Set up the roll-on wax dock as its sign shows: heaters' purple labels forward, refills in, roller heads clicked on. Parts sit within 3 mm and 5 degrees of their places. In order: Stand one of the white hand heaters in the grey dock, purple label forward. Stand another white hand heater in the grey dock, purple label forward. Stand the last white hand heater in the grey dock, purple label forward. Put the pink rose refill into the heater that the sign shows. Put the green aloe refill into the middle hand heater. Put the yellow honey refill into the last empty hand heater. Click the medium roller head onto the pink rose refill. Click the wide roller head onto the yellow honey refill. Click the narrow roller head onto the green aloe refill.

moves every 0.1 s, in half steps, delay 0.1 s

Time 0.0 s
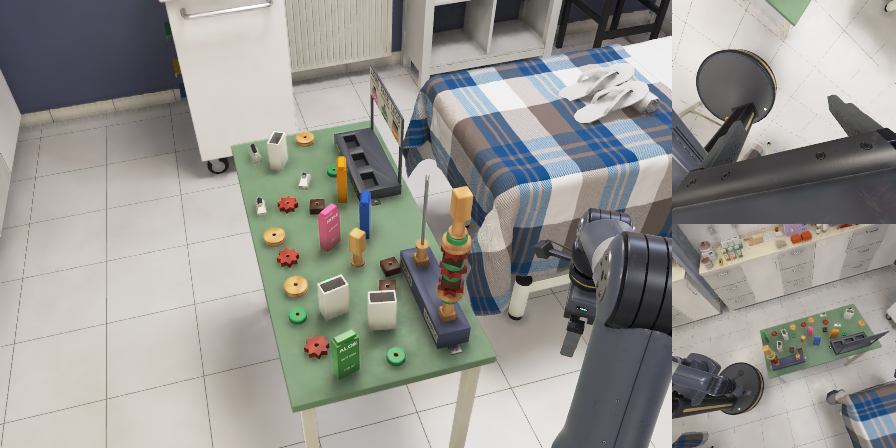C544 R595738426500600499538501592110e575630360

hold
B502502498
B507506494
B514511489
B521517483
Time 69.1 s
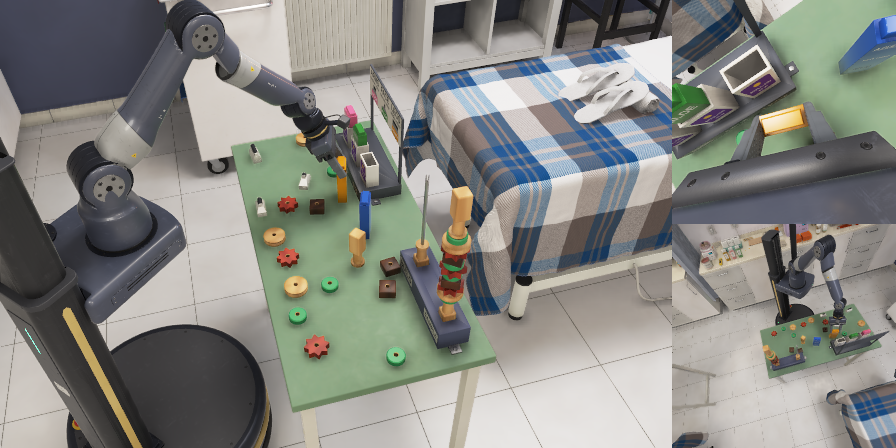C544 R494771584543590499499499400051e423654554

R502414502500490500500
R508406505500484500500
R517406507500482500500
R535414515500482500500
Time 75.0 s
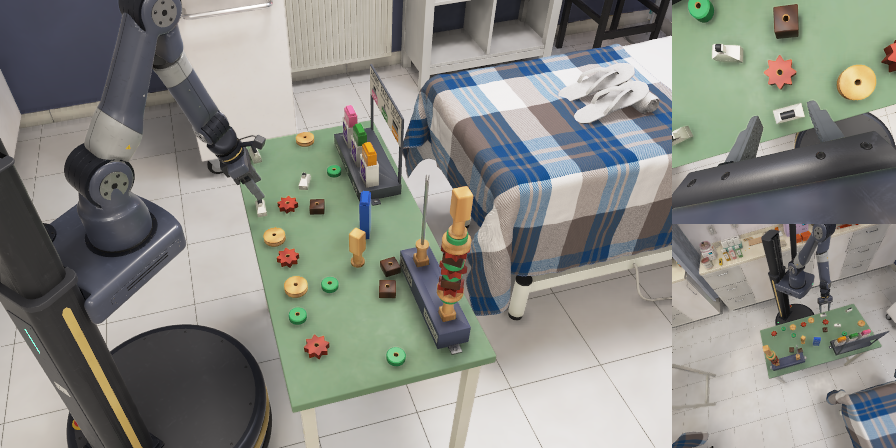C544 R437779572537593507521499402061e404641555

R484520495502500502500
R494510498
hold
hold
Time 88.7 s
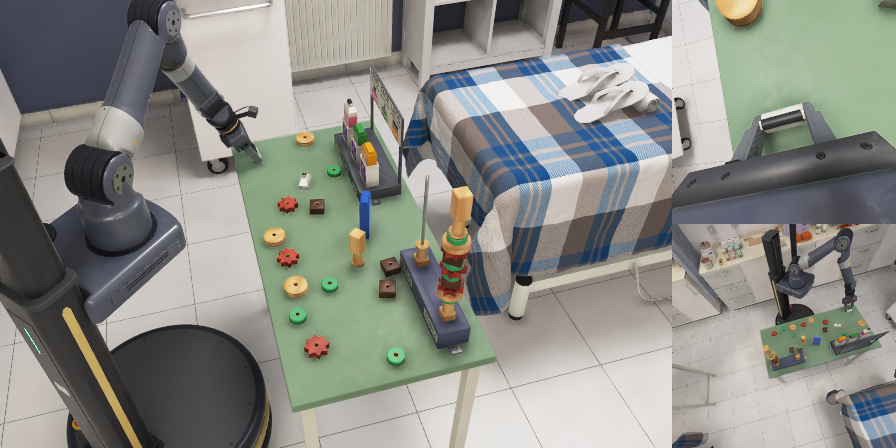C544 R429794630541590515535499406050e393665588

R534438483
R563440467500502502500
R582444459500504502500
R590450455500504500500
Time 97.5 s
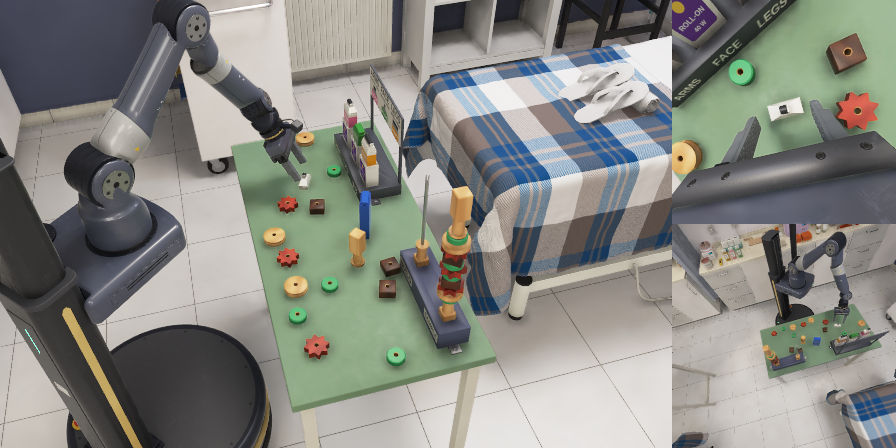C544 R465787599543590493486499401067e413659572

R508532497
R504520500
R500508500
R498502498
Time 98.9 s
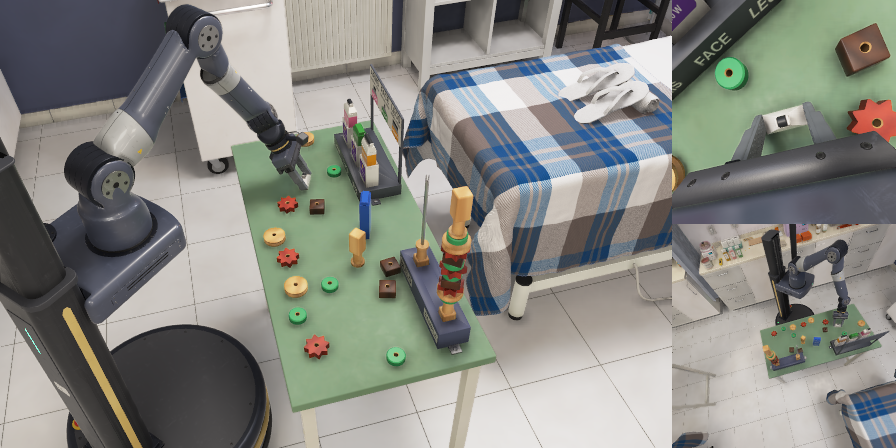C544 R467795598543590493486499401050e417666574

R500448500
R512422503502494500500
R523410508500486500500
R539412513500482500500
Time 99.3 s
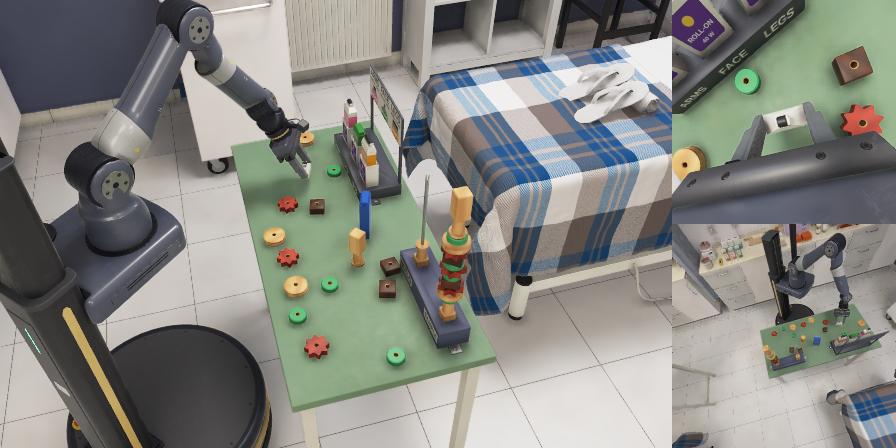C544 R469782599544590495489500401050e414659570

R553420520500480500500
R566428523500480500500
R572436526500480500500
R578440526500478500500
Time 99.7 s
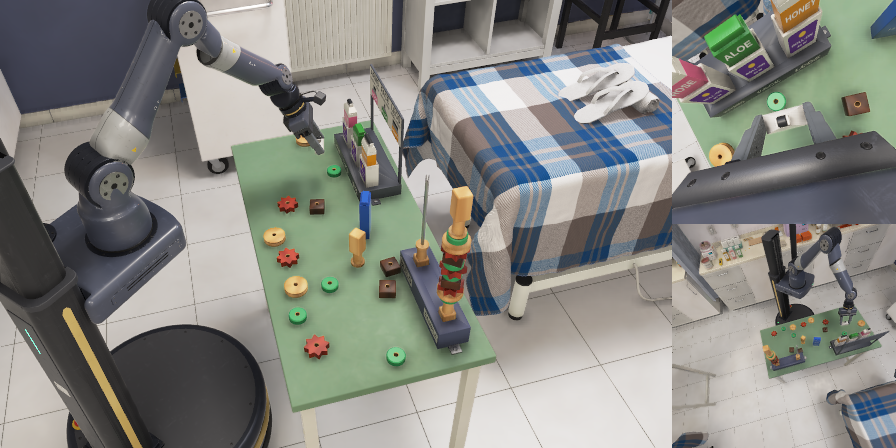C544 R479768603544590501502500400050e413652563

R580444529500478500500
R584450529500478500500
R582460529500480500500
R562482521500486498500
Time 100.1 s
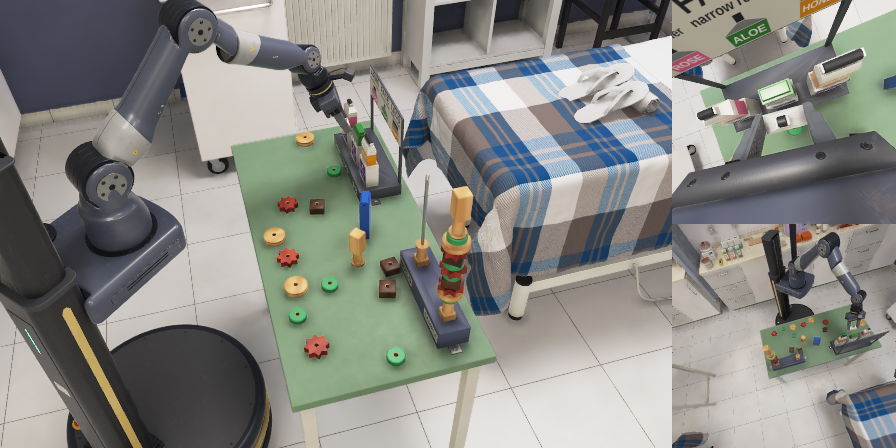C544 R499755611542590509520500402050e419654561

R537504513500492498500
R516508505
R504502500500498500500
hold
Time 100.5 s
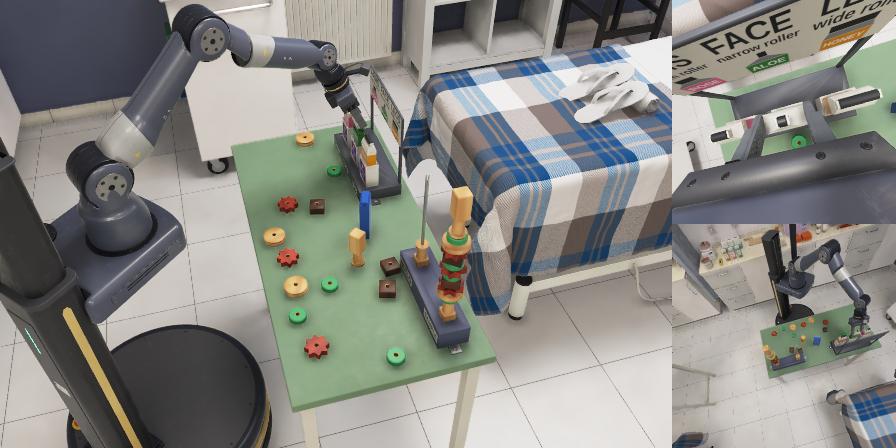C544 R507755614542590511525500403050e424660562

hold
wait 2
R500508498
R500518500
R500520500
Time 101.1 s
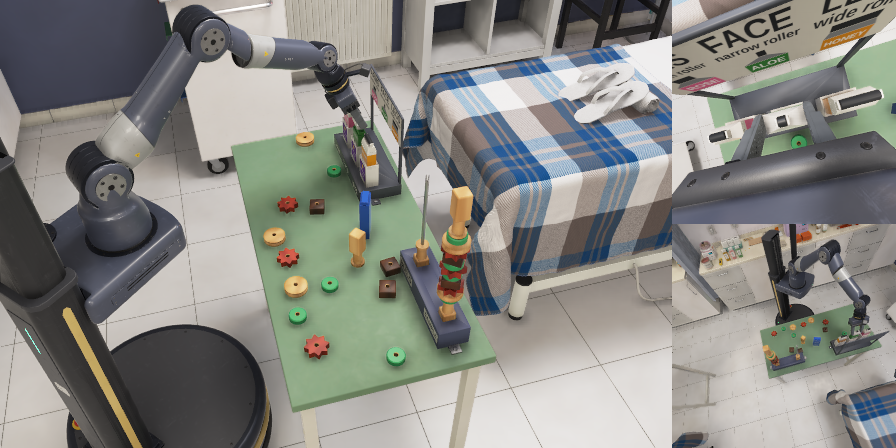C544 R507755614542590511526500403050e424660562

R500516500
R498514498
R498514498
R496520498
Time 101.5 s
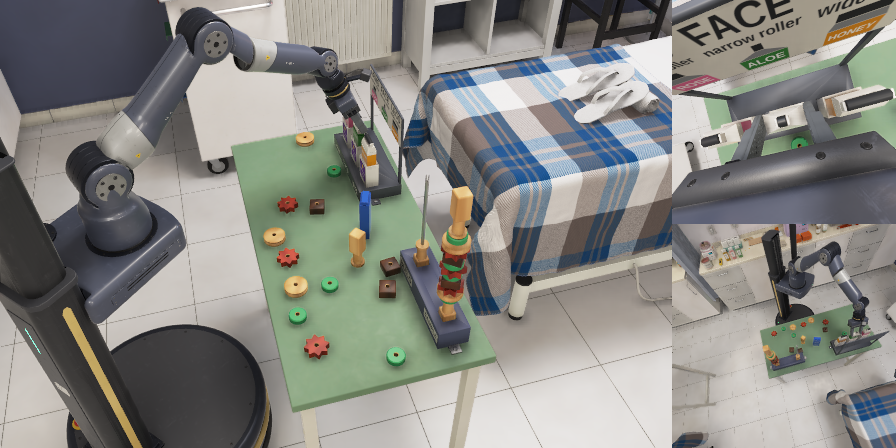C544 R507759614542590511525500403050e425662563

R496526498500500502500
R496532498
R496536498
R494530498
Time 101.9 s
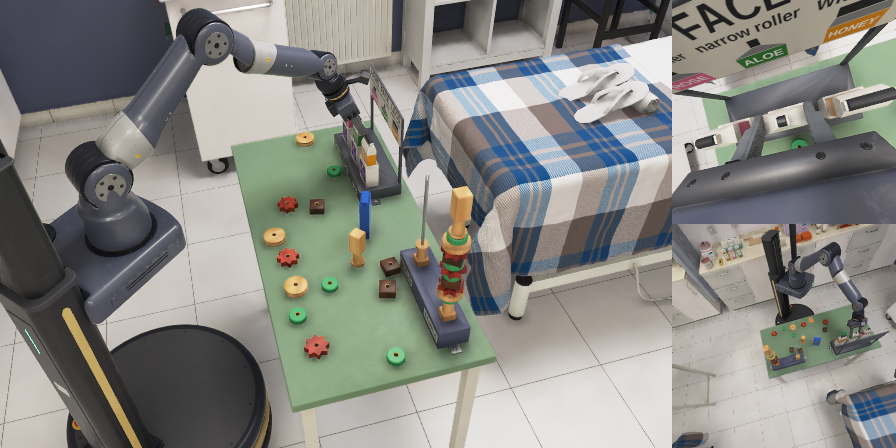C544 R507761614543590511525500403050e425663563

R496528498
R496516498
R498502498
R498492498
R498484498
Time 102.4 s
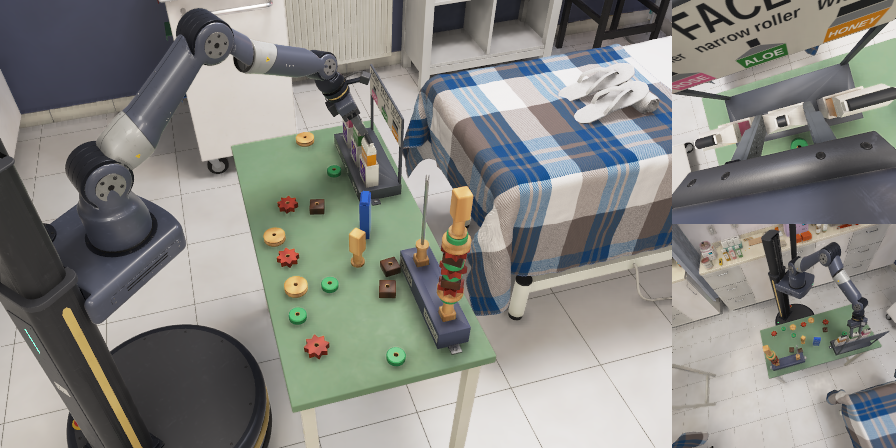C544 R507761614543590511525500403050e425663563

R500482500
hold
hold
R498498498
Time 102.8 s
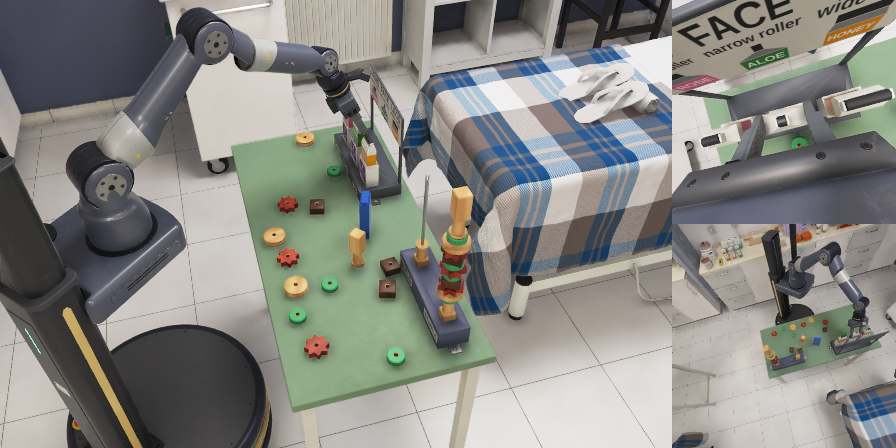C544 R507759614541590511525500403050e425662563

hold
R498504498
R498510498500500500510
hold
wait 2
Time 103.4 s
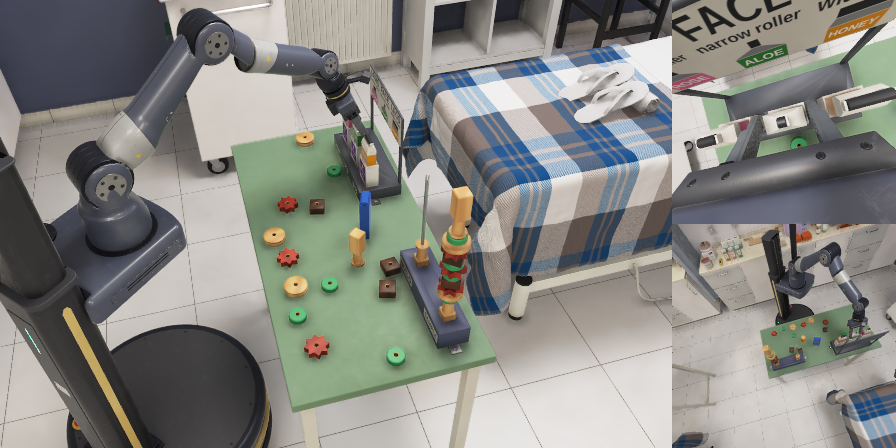C544 R507760614541590511525500403060e425663563

R500496500
R498480500
R496460498
R490444495
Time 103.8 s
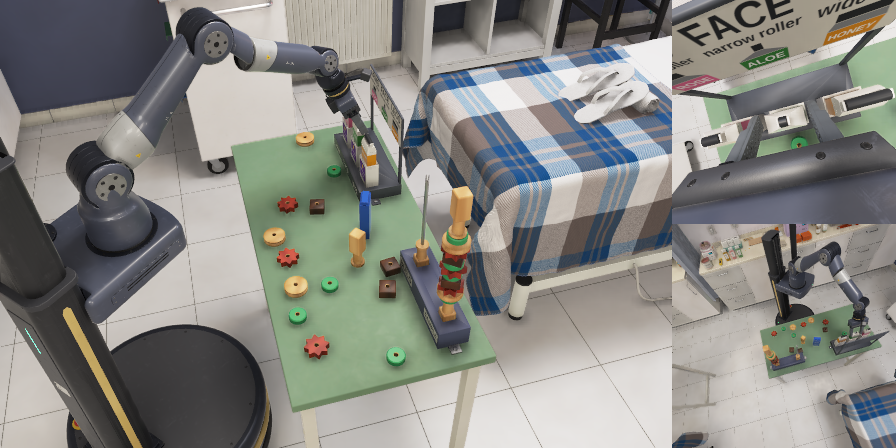C544 R507758614541590511525500403060e425662563

R481438492500500500530
R457446488
R435458483
R421470480
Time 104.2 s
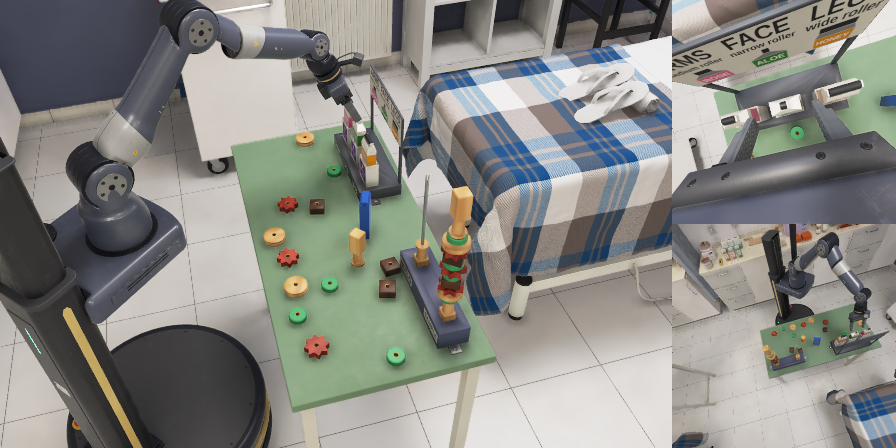C544 R500746612542590511526500403077e419654559

R418476477
R418480477
R423482480
R439486485
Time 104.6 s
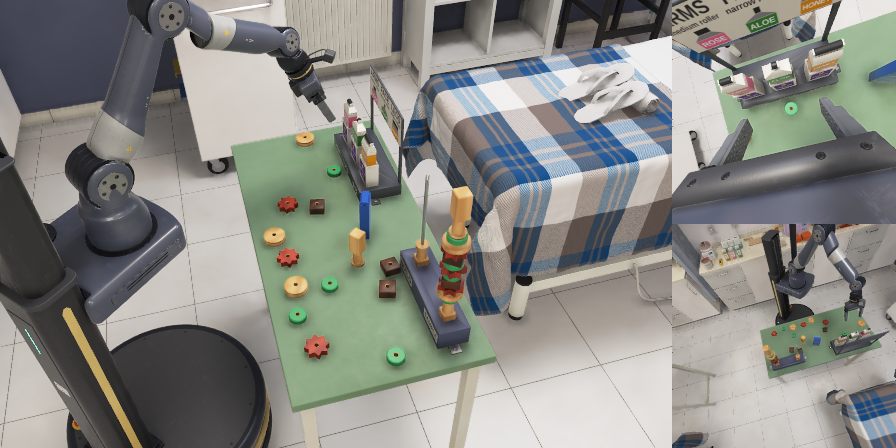C544 R483741607542590511526500403090e407643554

R459490489
R479494492
hold
hold
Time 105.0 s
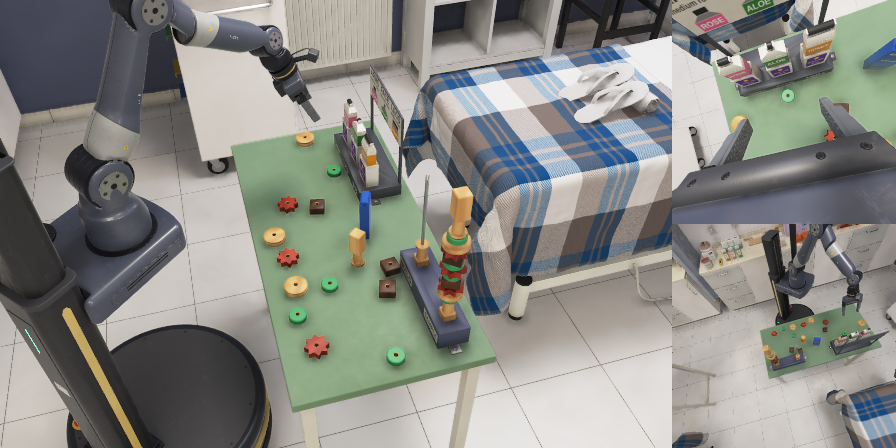C544 R475739605542590511526500403090e401638550

hold
hold
hold
hold
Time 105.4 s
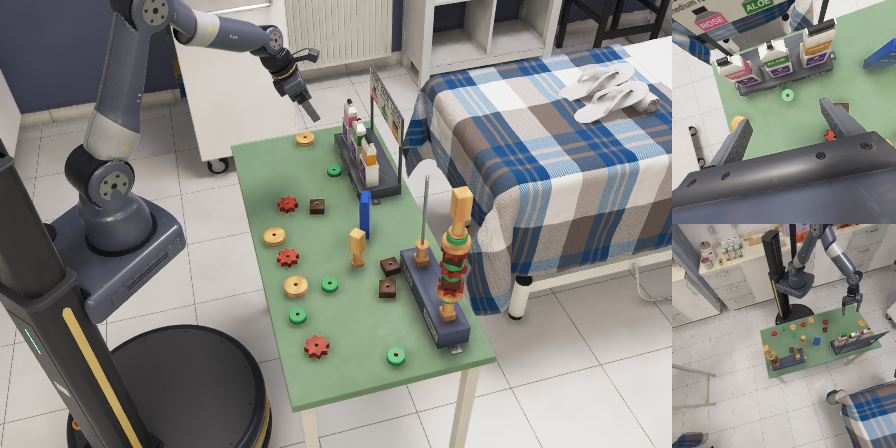C544 R475739606542590511526500403090e401638551

hold
hold
hold
hold
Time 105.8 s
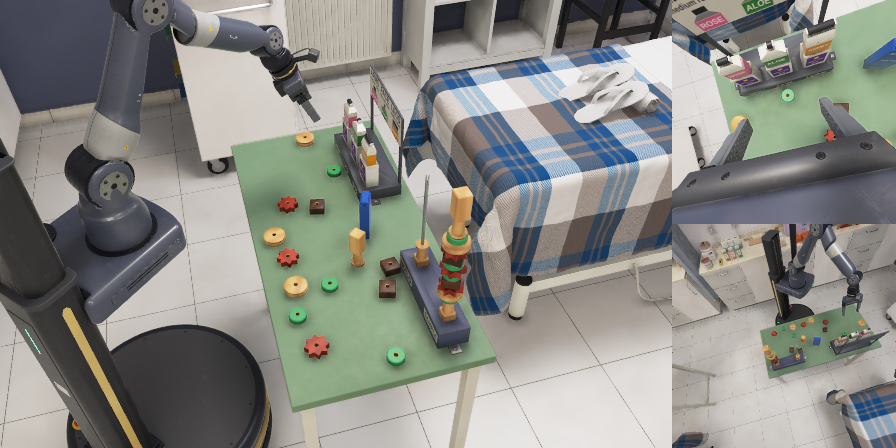C544 R475739606541590511526500403090e401638551

done
